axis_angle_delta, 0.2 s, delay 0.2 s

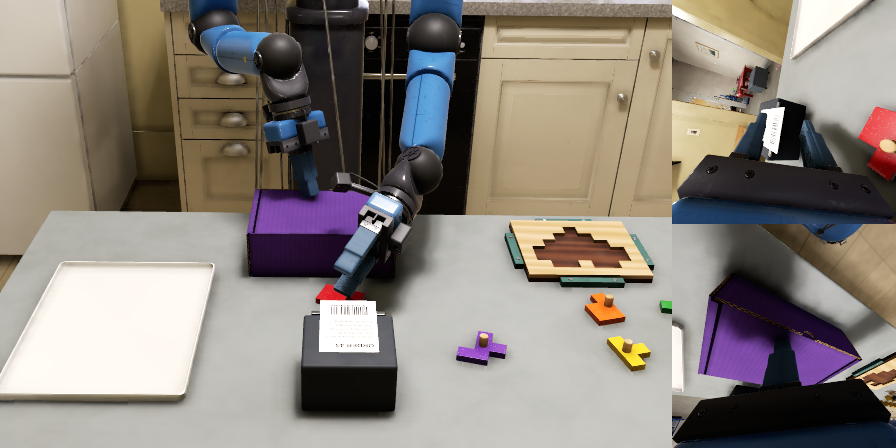R 424 -21 96, 26 22 -94, -65 76 0, 0. L 685 41 91, 79 -50 -36, -42 0 -91, 47. Base. Camera 1677 26 737, -87 0 -49, -1 100 1

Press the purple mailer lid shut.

right position: 0.4 -0.5 1.7
left position: 1.0 0.0 0.1; rotation: 0.70 -0.15 -0.70 0.1
base: 0.0 0.0 0.0
